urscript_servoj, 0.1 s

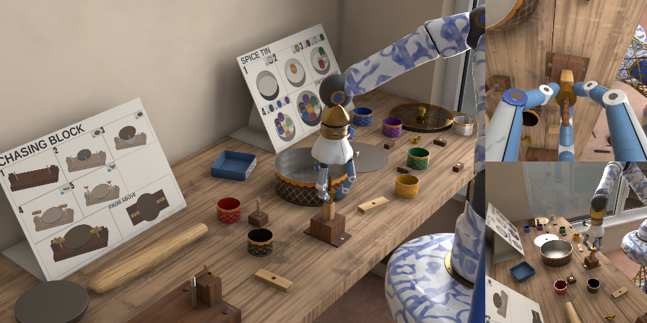R joints 44 44 74 118 -51 58 -120, 444 88 121, 1 1 -100, -100 7 -1, 21, tips 0 -19 146, 16 9 146, -15 9 146. Torso joints 522. Base. Camera -612 959 941, 75 -45 -48, -52 -85 -1
servoj([0.7622, 0.7650, 1.2885, 2.0650, -0.8885, 1.0198, -2.0861])
rq_move(218)
set_thumb([0.000, -0.019, 0.146])
set_index([0.016, 0.009, 0.146])
set_middle([-0.015, 0.009, 0.146])
set_torso([0.522])
set_base([0.000, 0.000, 0.0000])

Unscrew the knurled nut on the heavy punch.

servoj([0.7643, 0.7620, 1.2913, 2.0674, -0.8857, 1.0196, -2.0860])
rq_move(245)
set_thumb([0.000, -0.012, 0.143])
set_index([0.007, 0.002, 0.141])
set_middle([-0.007, 0.005, 0.142])
